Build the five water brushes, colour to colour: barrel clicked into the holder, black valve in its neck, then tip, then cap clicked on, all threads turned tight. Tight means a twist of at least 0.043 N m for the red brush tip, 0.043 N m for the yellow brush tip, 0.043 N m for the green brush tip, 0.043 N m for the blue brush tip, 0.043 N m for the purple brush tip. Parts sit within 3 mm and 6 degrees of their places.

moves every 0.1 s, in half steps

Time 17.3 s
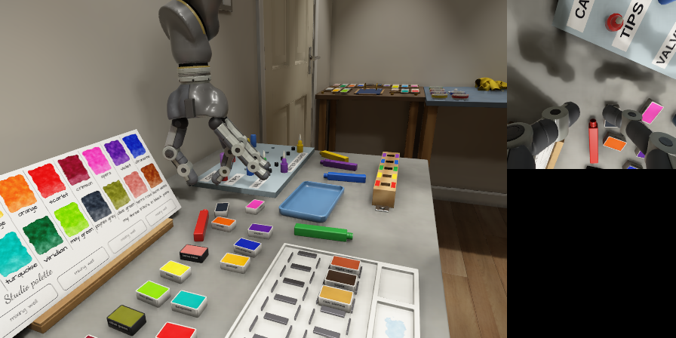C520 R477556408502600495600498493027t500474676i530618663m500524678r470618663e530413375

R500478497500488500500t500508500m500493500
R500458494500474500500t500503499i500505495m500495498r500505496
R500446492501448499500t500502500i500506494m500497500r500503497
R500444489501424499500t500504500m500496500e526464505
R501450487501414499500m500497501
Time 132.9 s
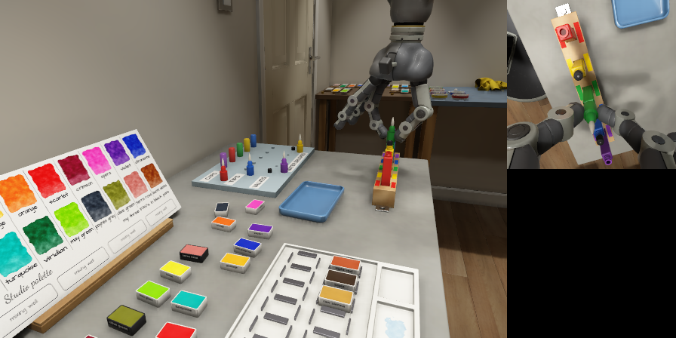C520 R575542428496600504435495576012t500480676i530606671m500516678r470606671e606382397

R500500500500606500500i500492505
R500500500500598500500t500506498i500495502m500491497r500497501
R500500500500562500500t500502499i500502499m500497499r500502499
R500500500500514500500t500499500i500505497m500501500r500504497
R502500499500454500500t500498500m500502500r500504498
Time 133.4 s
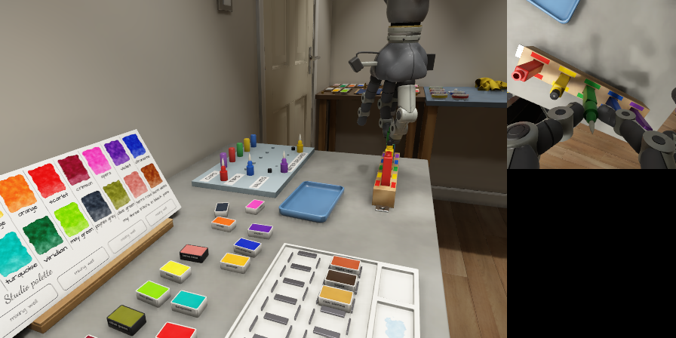C520 R575542428499600505496495600014t500479676i530602673m500517678r470602673e601383390

R502500499500406500500t500497500m500503500
R500500500500388500500t500496500m500503500
R500498500500386500500t500497500
R500498500500388500500t500499500i500507496m500503500r500506496
R501498502500388500500i500514491r500513491
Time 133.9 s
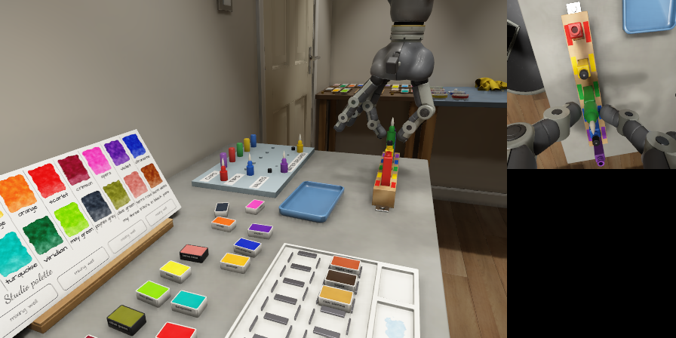C520 R575542427496600503414495550022t500476676i530605671m500521678r470605672e609382400

R501500502500388500500i500516489r500514490
R500500500498388501500i500512490r500513490
R500500500498388501500i500508493r500509493
R500500500500398500500t500504500i500505495m500495500r500507494
R500500500500440500500t500505500m500494500
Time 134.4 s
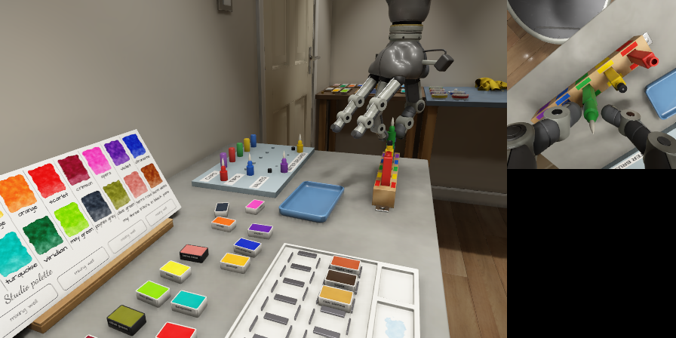C520 R575542427496600497414495449022t500476676i530623658m500522678r470624658e616383411

R500500500
Rt500505500m500494499
Rt500501500m500497499r500502498
Rt500503498i500498502m500493497r500501499
Rt500506498i500496504m500489496r500498502
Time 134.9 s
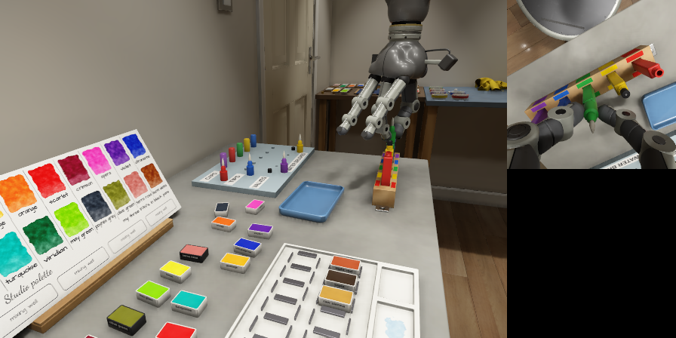C520 R575542427496600497418495442014t500479676i530624657m500517678r470622660e616383412

R500500500500502500500t500508497i500492506m500488495r500494505
R500500500500512500500i500492506r500492507
R500500500500528500500i500492506r500491507
R500500500500560500500i500492505m500488496r500493505
R500500500500590500500i500492505r500495504
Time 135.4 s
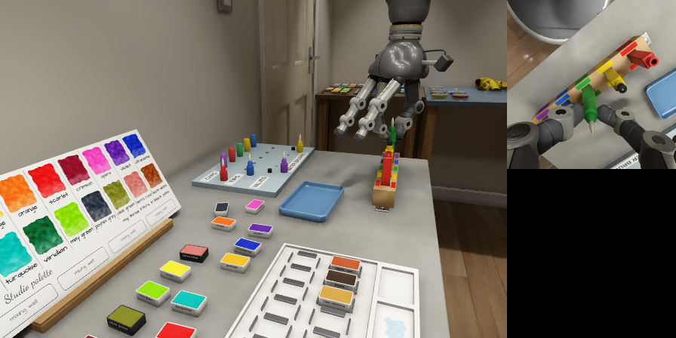C520 R575542427495600498407495465012t500480676i530613666m500516678r470611668e615383410

R500502500500602500500i500492505e471496461
R500502500500606500500i500493504
R500502500500606500500i500493504
R500502500500606500500i500493504
R500502500500606500500
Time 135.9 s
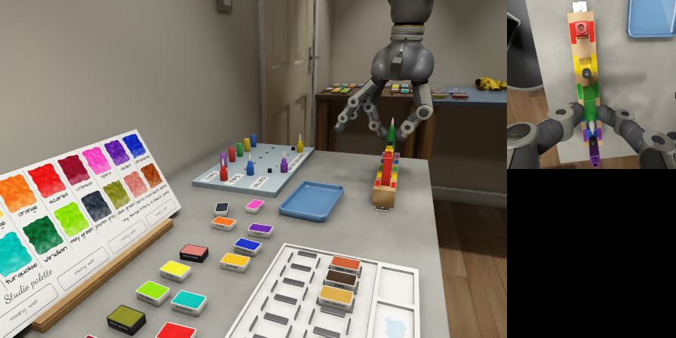C520 R575542428495600503421495561012t500480676i530602672m500516678r470606671e608382399

R500502500502604499500i500495503
R500502500501604498500i500495503
R500502500500598500500t500506498m500491497r500501499
R500502500500562500500t500502499i500501500m500497499r500501500
R502500499500514500500t500499500i500503498m500501500
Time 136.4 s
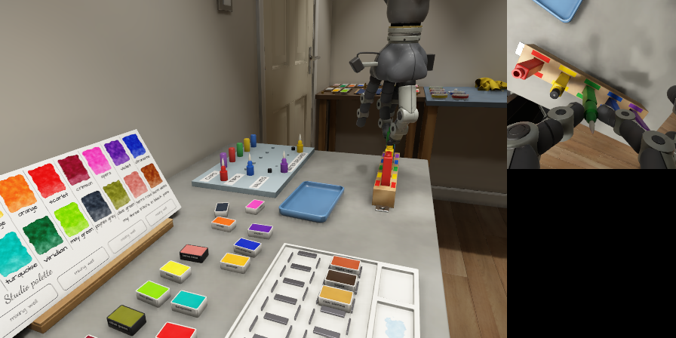C520 R575542428500600505497495600013t500480676i530597675m500516678r470605673e600384390

R502500499500454500500t500498500m500502500r500502499
R502500499500406500500t500497500m500503500
R500500500500388500500t500496500m500503500r500499501
R500498500500386500500t500497500r500499500
R500498500500386500500t500499500i500509496m500503500r500506496
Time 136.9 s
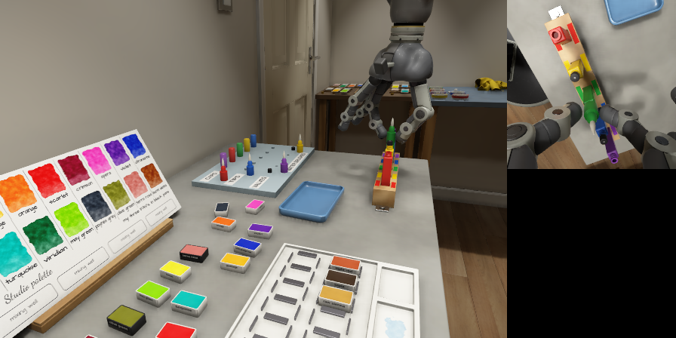C520 R575542427496600504426495567021t500476676i530599673m500520678r470606672e607382398

R500500500500388500500i500517490r500507495
R501500502500390500500i500518488r500516489
R500500500500388500500i500515489r500510492
R500500500498388501500i500510492
R500500500498398501500t500504500i500507494m500495500r500510491
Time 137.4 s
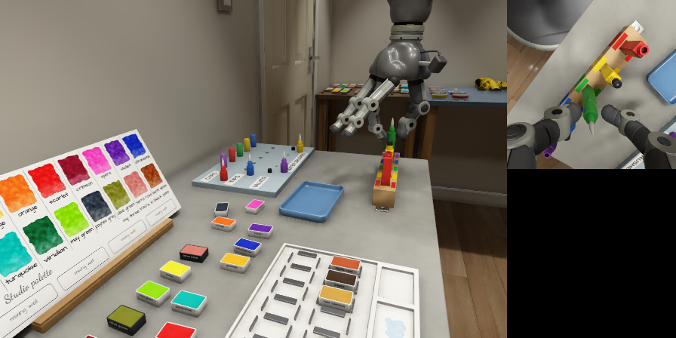C520 R575542427495600498406495466023t500476676i530621660m500522678r470614666e614382409

R501500502500438500500t500505500i500504497m500494500
Rm500494500
R499500498500502500500t500505500m500494499
R500500500500508500500t500501500i500499501m500497499
R500500500500514500500t500504498i500497502m500493497r500504497
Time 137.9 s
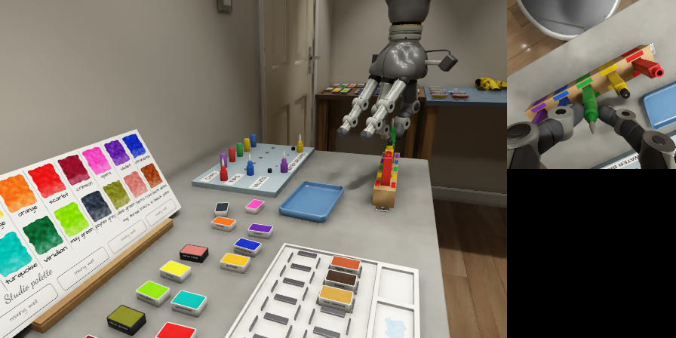C520 R575542427496600497418495443014t500480676i530625657m500517679r470619662e616383412

R500500500500526500500t500507497i500494506m500489495r500499500
R500500500500558500500i500492506m500488495r500495504
R500502500500590500500t500508497i500492506r500492506
R500502500500604500500i500492506r500492506e472496462
R500500500500606500500i500492505r500492506
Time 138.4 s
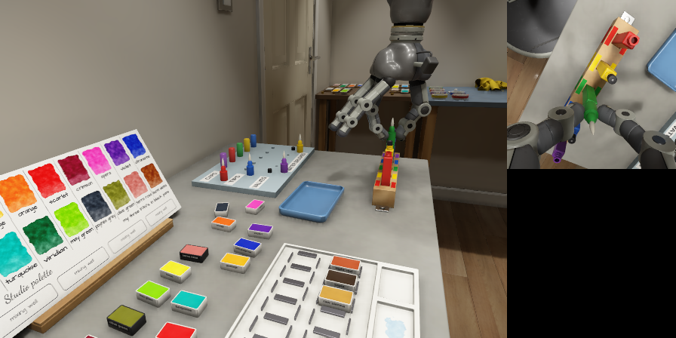C520 R575542427495600500400495504012t500480675i530615665m500516678r470613666e612382406

R500500500500606500500i500492505r500492505
R500502500500606500500i500492505r500492505
R500502500500604500500i500492505r500495503
R500500500500604500500i500492505r500495503
R500500500500606500500i500492504r500496502
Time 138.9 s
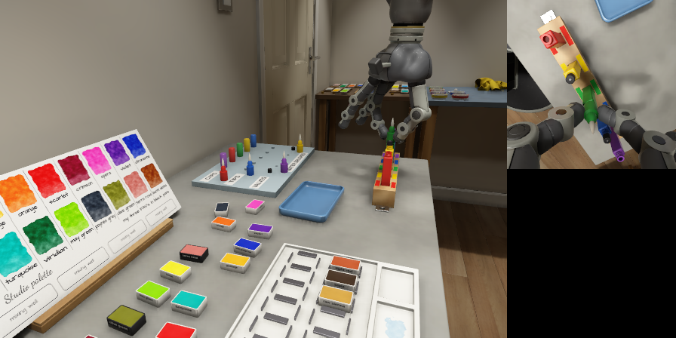C520 R575542428497600504451495587012t500480675i530603672m500516678r470604672e604382396

R500500500502598499500t500505498m500491497r500498501
R500500500502560499500t500502499i500501499m500497499r500501499
R500500500500514500500t500499500i500505497m500501500r500503498
R502500501500454500500t500498500m500502500
R502500499500406500500t500497500m500503500
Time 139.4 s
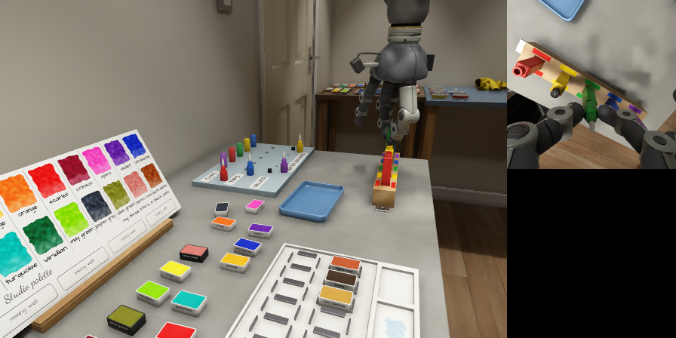C520 R575542428499600505482495598015t500479676i530602672m500518678r470603672e602383392

R500500500500388500500t500497500m500503500r500501500
R500498500500386500500i500501500
R500498500500388500500t500499500i500507497m500503500r500506497
R500498500500390500500i500513492m500502500r500512492
R500500500500388500500i500514490e524502537
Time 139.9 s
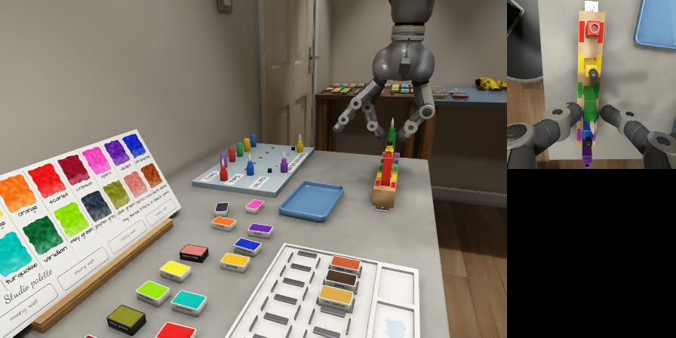C520 R575542427495600502405494530022t500476676i530610669m500522678r470610669e610382403

R501500502498388501500t500499500i500513490
R500500500498390499500i500509493r500505495
R500500500500398500500t500504500i500507495m500495500r500509492
R500500500500438500500
Rm500495500
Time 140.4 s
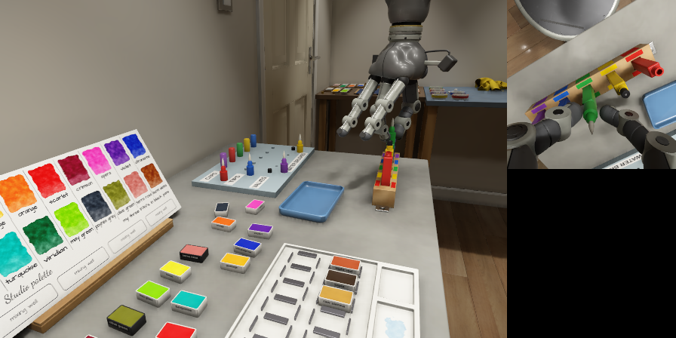C520 R575542427496600497418495442018t500478676i530625657m500519678r470619662e615383412

R500500500500502500500t500505500m500495500
R500500500500506500500t500499500m500494500
R500500500500512500500t500502499m500496498r500503497
R500502500500526500500t500504498i500497503m500492496r500501499
R500502500500560500500t500508497i500493506m500489495r500496503
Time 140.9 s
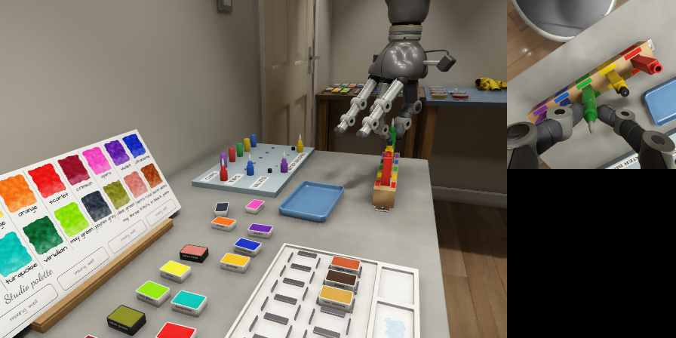C520 R575542427496600497413495451014t500479676i530624657m500516678r470621661e615383411

R500502500500590500500t500508497i500493506r500493505
R500502500500604500500i500492506r500492506
R500500500500606500500i500492506r500495503
R500500500500606500500i500492506r500499501
R500502500500606500500i500492505r500501499
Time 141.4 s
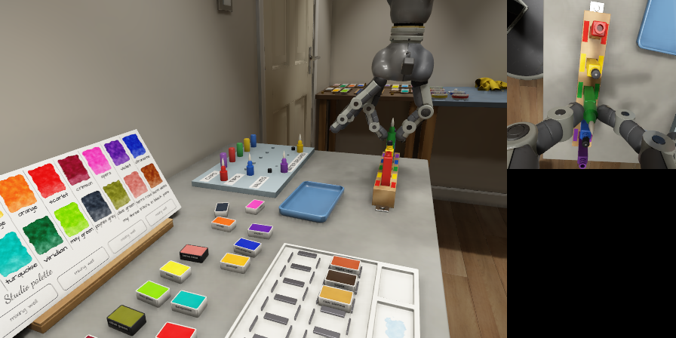C520 R575542428495600502410495543012t500480675i530613667m500516678r470606672e609382402

R500502500502606499500i500492505r500502498
R500500500502604499500i500492505e464504450
R500500500500604500500i500492505r500503498
R500502500500598500500
R500500500500560500500
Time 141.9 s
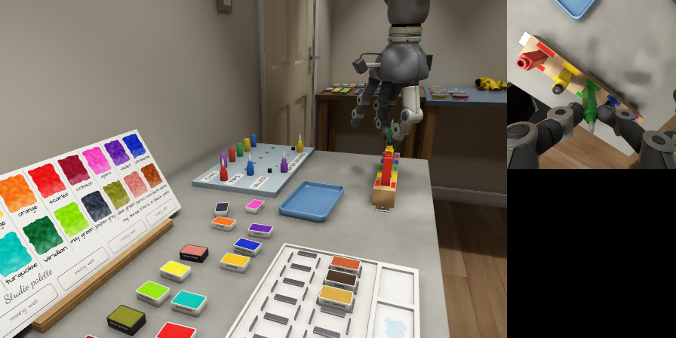C520 R575542428499600505488495599012t500480675i530601674m500516678r470604673e600383391

hold
hold
R502500499500500500500t500505498m500492497r500502498
R502500499500494500500t500502499m500497499r500501500
R500500500500452500500t500499500m500501500
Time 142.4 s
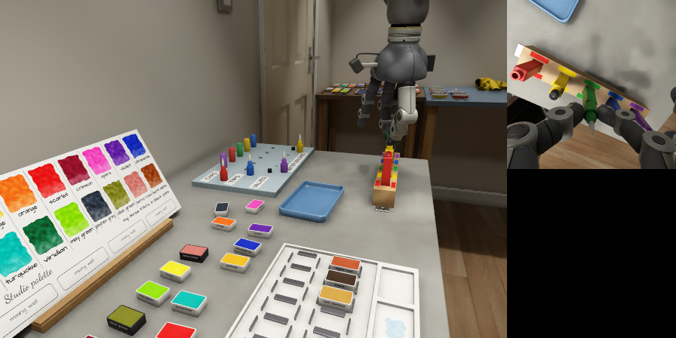C520 R575542428499600505495495600013t500480675i530600675m500516678r470603673e600384390

R500500500500408500500t500498500m500502500r500502499
R500498500500390500500t500496500m500503500
R500498500500386500500r500499501
R500500500500388500500i500502499m500503500r500501500
R501500502500390500500t500500501i500512492m500503500r500509494
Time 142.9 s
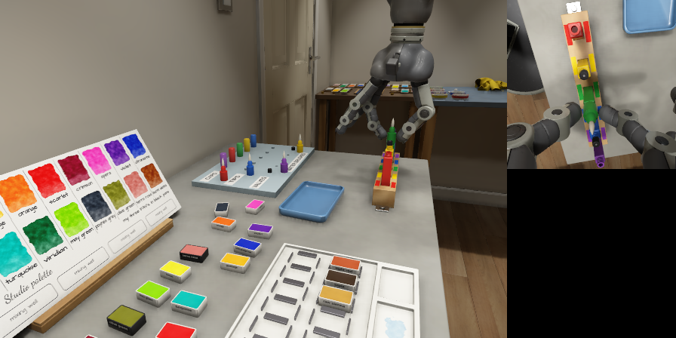C520 R575542427496600503413495550020t500476675i530600675m500520678r470605673e608382401

R501498502500388500500i500518488r500508494
R500498500500396500500t500503500i500522484m500496500r500518485
R500500500498438501500t500505500
Rt500505500m500495500
R500500500500502500500t500505500i500503497m500495500
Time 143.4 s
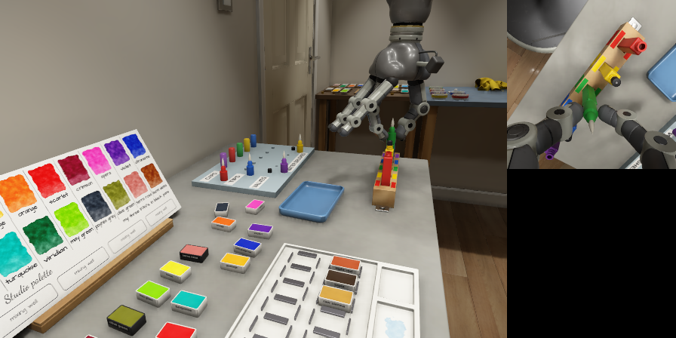C520 R575542427495600499402495481016t500479676i530624658m500518678r470618663e613382408

R500500500500506500500t500501500m500499500
R500500500500514500500t500506498i500499501m500491497r500505496
R500502500500526500500t500511495i500493506m500483492r500501499
R499502498500558500500t500515494m500478490r500496503
R500502500500590500500t500514494i500493506r500492506
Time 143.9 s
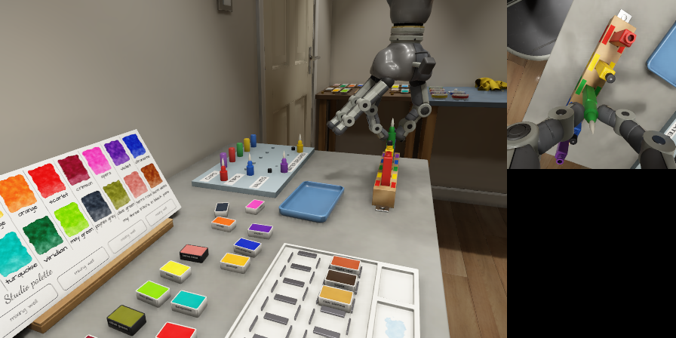C520 R575542427495600500400495507012t500480676i530619662m500516678r470617663e611382406

R500500500500602500500t500514495i500492506m500479491r500493505
R500500500500604500500i500492506r500496502
R500502500500604500500i500492506r500499500
R500502500502604499500i500492505e465506452
R500500500502604499500
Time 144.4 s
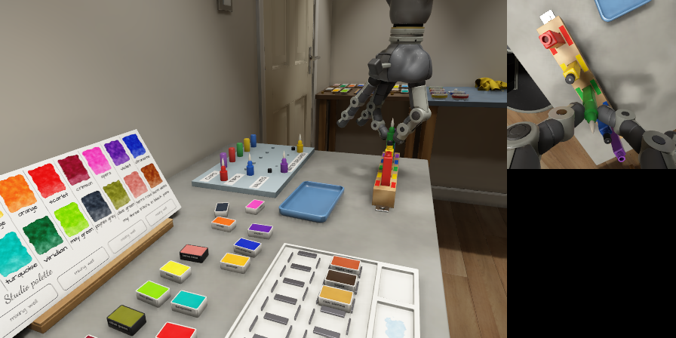C520 R576542428497600504452495588011t500481676i530609670m500516678r470603673e604383395

R500500500500596500500t500510496i500499501m500484493r500504497
R500502500500560500500t500504499i500504498m500494498r500502499
R500500500500514500500t500499500m500501500r500502499
R500500500500454500500t500498500i500502499m500502500
R500500500500406500500t500497500m500503500
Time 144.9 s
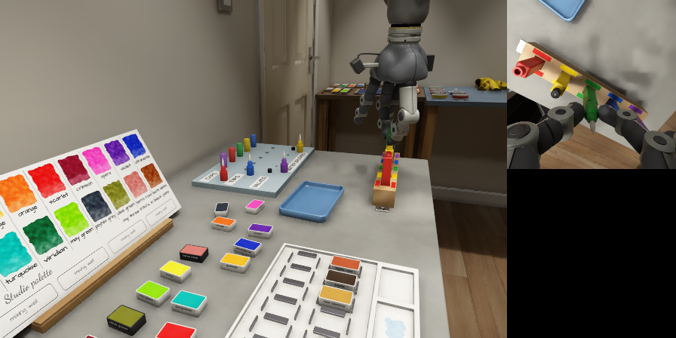C520 R575542427499600505482495598015t500479676i530609670m500518678r470604673e601383392

R501500502500388500500t500496500m500503500
R502498499500386500500i500502498m500503500r500503498
R500498500500388500500i500504497r500506496
R500498500500388500500i500509493r500508494
R500500500500388500500i500511491m500501500r500514490
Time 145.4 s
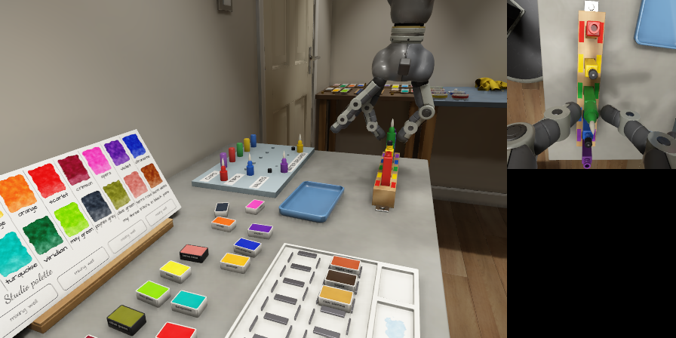C520 R575542427495600502405495530022t500476676i530613666m500521678r470607671e609382403

R500500500500398500500t500504500i500511491m500496500r500518486
R501500502498438501500t500505500m500495500r500516487
R501500502498482501500t500505500m500495500
R500500500500502500500t500505500m500495500
R499500498500506500500t500501499m500498499
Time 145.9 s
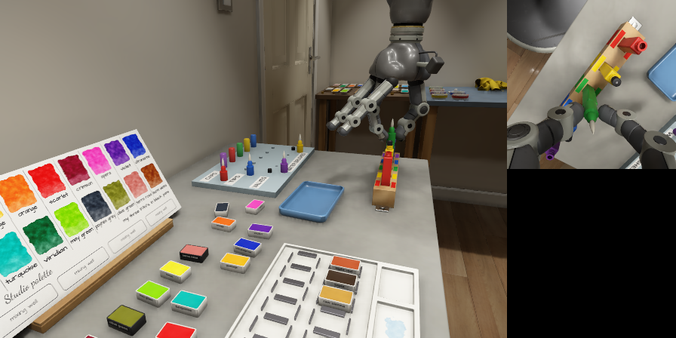C520 R575542427495600499402495482015t500479676i530624657m500517678r470621660e613382408

R500500500500514500500t500506497i500498501m500491496r500502499
R500500500500526500500t500511495i500495505m500483492r500498502
R500502500500558500500t500514494i500493506m500479490r500494505
R500500500500590500500i500492506r500492506
R500500500500602500500i500492506m500480492r500492506
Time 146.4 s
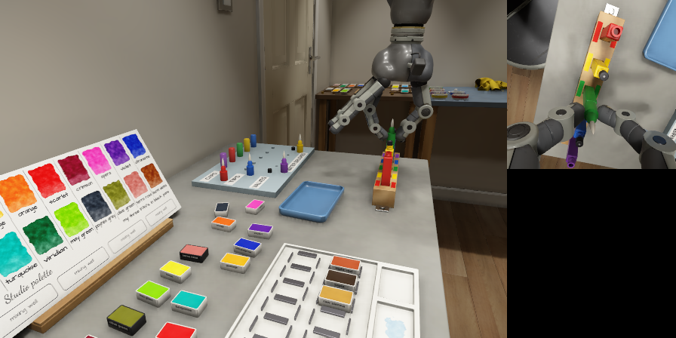C520 R575542427495600501404495526012t500481675i530618663m500516677r470617664e610382404

R500502500500604500500i500492506r500492505e468502455
R500500500500604500500i500492505r500492505
R500500500500604500500i500492505r500492505
R500502500500604500500i500492505r500492505
R500500500502596499500t500510497m500485494r500495503
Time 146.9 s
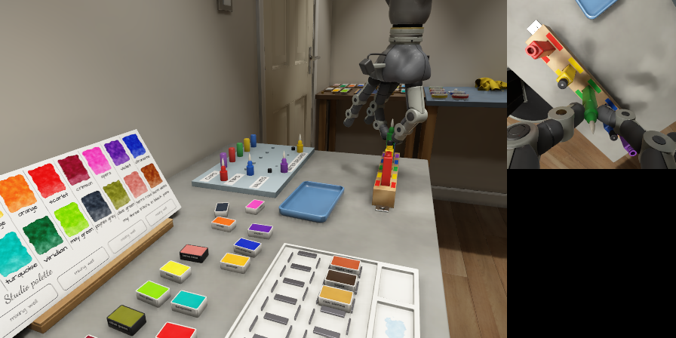C520 R575543428498600505471495596011t500481675i530606671m500516677r470605671e602383393

R500500500501560498500t500503499i500501500m500495498r500501499
R500500500500514500500t500499500i500504497m500501500r500505497
R502500499500460500500t500498500m500502500
R502500499500420500500t500497500i500503498m500503500
R500500500500404500500
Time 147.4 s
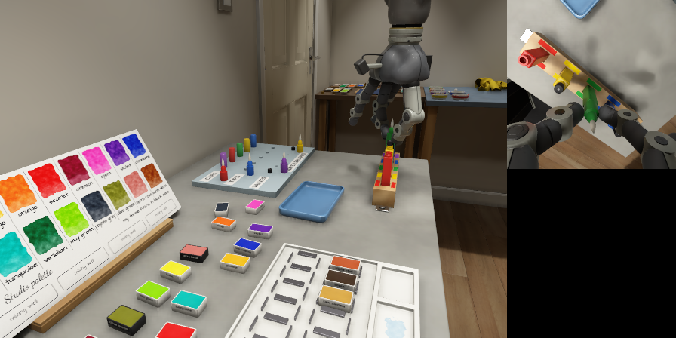C520 R576543427498600505467495594017t500478675i530608669m500519678r470608670e602383393

R500498500500402500500
R500498500500402500500i500504497m500502500r500505497
R500498500500404500500t500499500i500510493m500502500r500511492
R501500502498404501500i500512491r500512491
R501500502498412501500t500503500i500512490m500497500r500512490
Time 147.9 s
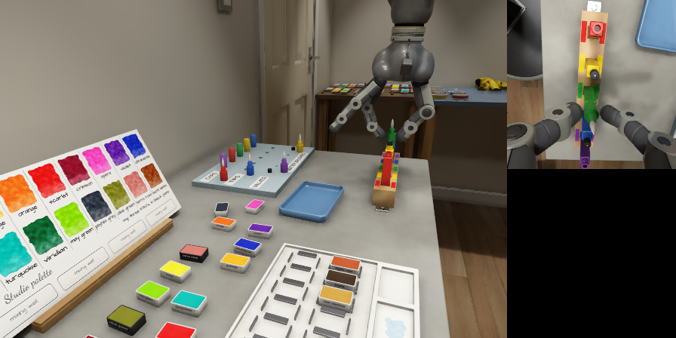C520 R575542427495600502404495528021t500477675i530617663m500521678r470617664e610382403

R500500500500448500500t500504500r500508493
Rm500496500
R499500498500502500500t500504500m500496500
R501500502500506500500t500499500m500496500
R501500502500512500500t500502499i500500501m500496499
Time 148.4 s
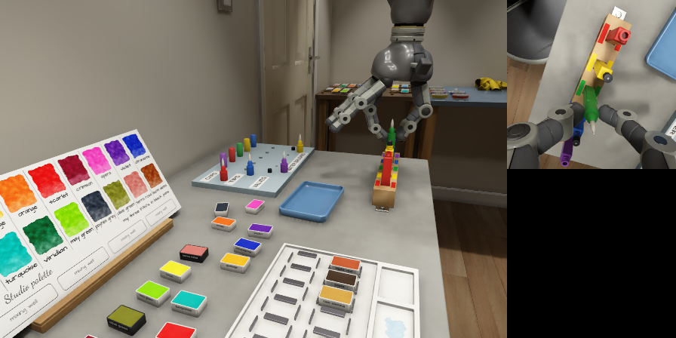C520 R575542427495600501400495507015t500480676i530624657m500518678r470624657e611382405

R500500500500524500500t500508497i500496504m500488495r500495505
R500502500500552500500t500514495i500493506m500481492r500493506
R500502500500578500500t500514495i500493506m500480491r500493506
R500500500500588500500t500514495i500492506m500480491r500492506
R500500500500588500500i500492506r500492506
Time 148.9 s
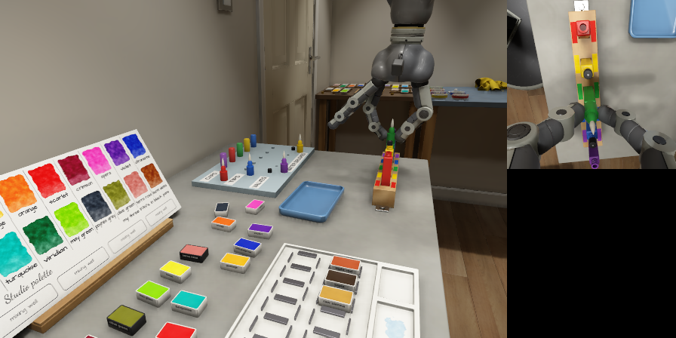C520 R575543427496600503419495558012t500481675i530617663m500516677r470617663e607382400

R500502500500588500500i500492506r500492506
R500500500500582500500i500492505r500492505
R500500500500550500500i500492505r500492505
Ri500492505r500492505
Ri500492505r500492504
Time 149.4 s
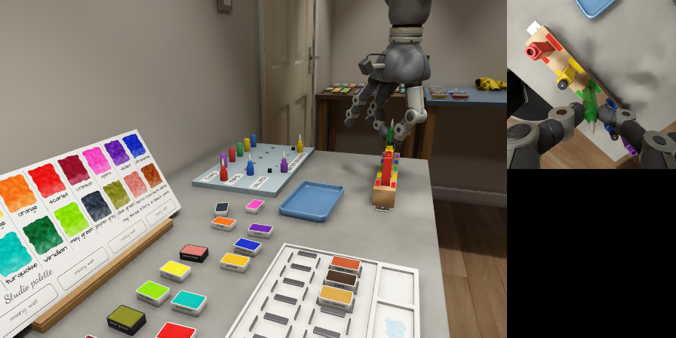C520 R575543428498600505463495593012t500481675i530605671m500516677r470605672e603383394

hold
R500500500500504500500
R500500500500524500500i500498501r500495502
R500502500500544500500
R500500500500546500500
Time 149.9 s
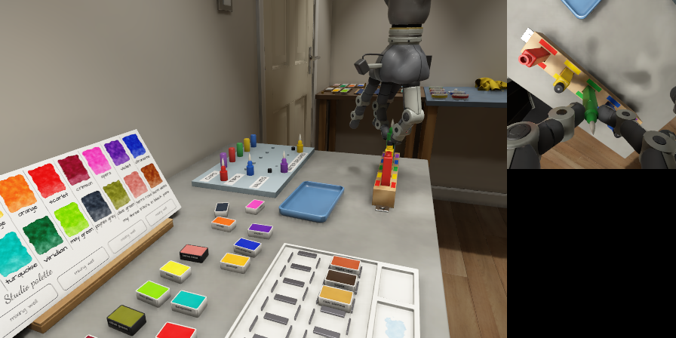C520 R575543428499600505479495598011t500481675i530599675m500516677r470596675e601383393

R500500500502536499500e483504478
R500500500502520499500
R500500500500508500500
hold
hold
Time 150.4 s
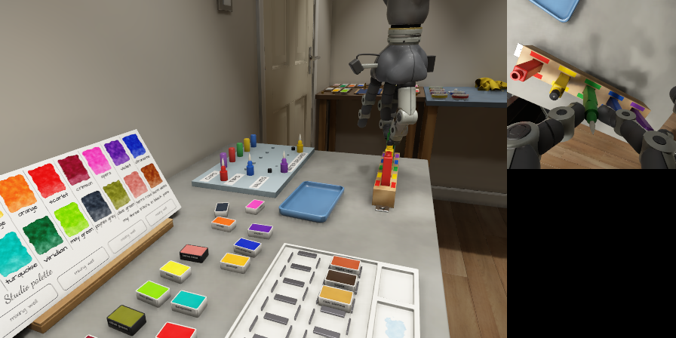C520 R576543427500600505497495600012t500481675i530599675m500516677r470595676e599384390

R500500500500498500500t500510496i500499500m500485494
Rt500503499m500495498
Rt500499500i500501500m500501500
R500498500500502500500t500498500i500501500m500502500
R500490500t500497500m500503500
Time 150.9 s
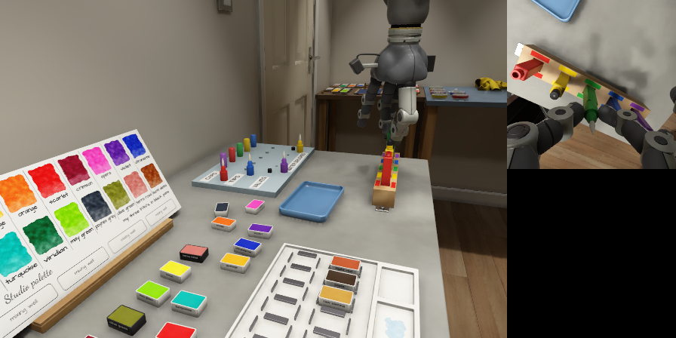C520 R576542427500600505496495600015t500479676i530600675m500518678r470595676e600384390

R500478500t500497500m500503500
R500472500t500497500
R500476500i500509494m500502500r500511494
R501486502i500517489m500502500r500517491
Rt500499500i500519487r500517490
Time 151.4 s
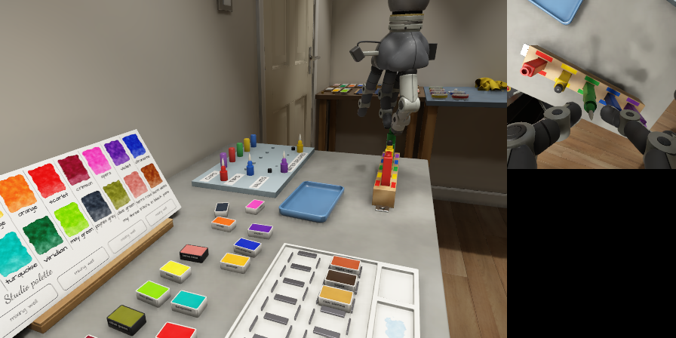C520 R575537427500600505496495600022t500476676i530606671m500521678r470604672e604381387

Ri500516489m500502500r500516490
Ri500510492r500514490
Rt500499500i500506495
Rt500490504m500510504
Rt500468507i500502498m500531506r500502498
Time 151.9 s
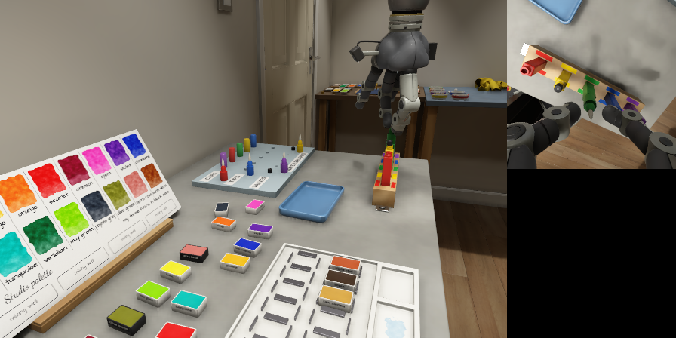C520 R576537428500600505496495600027t500474676i530623658m500525678r470622660e604381387

Rt500447504m500553503r500503497
Rt500442497i500501499m500556497
Ri500501499m500540494r500504496
Rt500475493
hold
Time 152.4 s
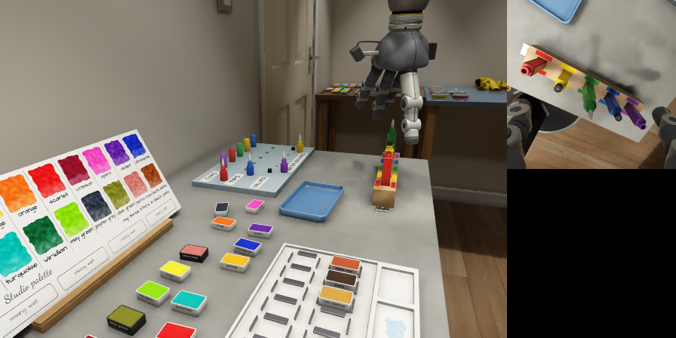C520 R576537428500600505496495600152t500412678i530624657m500588679r470622659e604381387

Rt500495498r500504496
R496500501t500502499m500497500r500503497
R478504504t500511500m500489500
R455508511502496499500m500489500
R426514518502494499500t500510499m500490499
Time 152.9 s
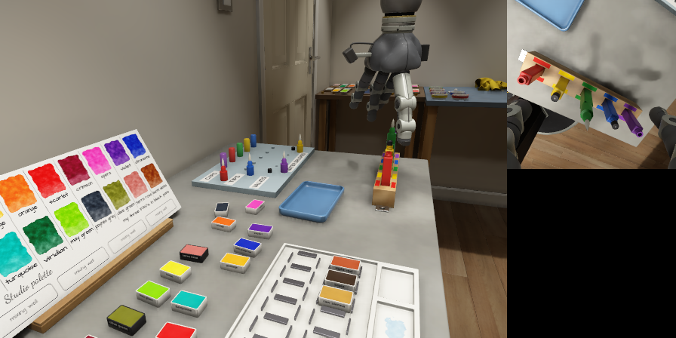C520 R571538429500600506495494600140t500417677i530625657m500580679r470621660e601383387

R406518522502492501500t500508499m500490499
R399522524502492501500t500507499m500489499
R397524525502492501500t500506500m500488500
R397524527502492501500t500507500m500488500
R399526526502492501500t500507500m500487500e440554501
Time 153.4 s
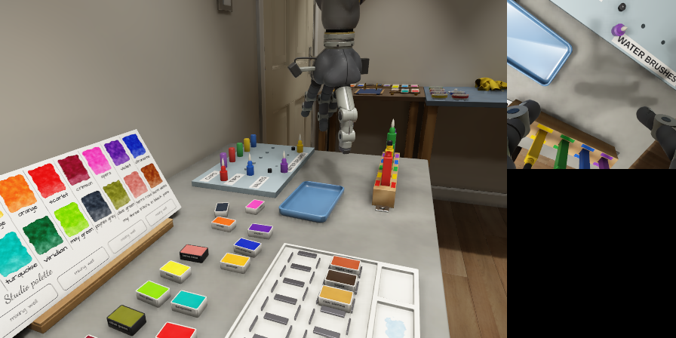C520 R543544436500600508488492599114t500427676i530625657m500564678r470621660e583395388

R399530524503492503500t500508500m500488500e440558501
R401532524503492503500t500508500m500488500
R402538523503492503500t500509500m500488497
R411544523503492503500t500509500m500488492
R434544518t500510500m500487486
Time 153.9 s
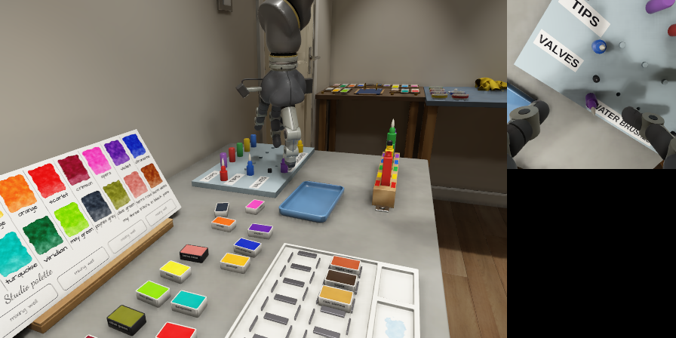C520 R516554442499600510480490598083t500438676i530625657m500545675r470621660e567413390

R462536511501498502500t500510500m500488486
R485520505t500510500m500489490
R496506501t500509498m500490495
Rt500511491m500491498
Rt500512486m500489499
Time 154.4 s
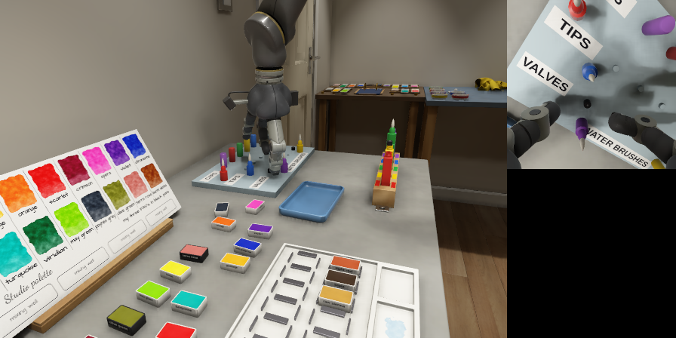C520 R511559443498600510479490597052t500452674i530625657m500527660r470621660e563419392

Rt500512484m500495500
Rt500512488m500495500
Rt500509494m500497500
Rt500507498
Rt500505500
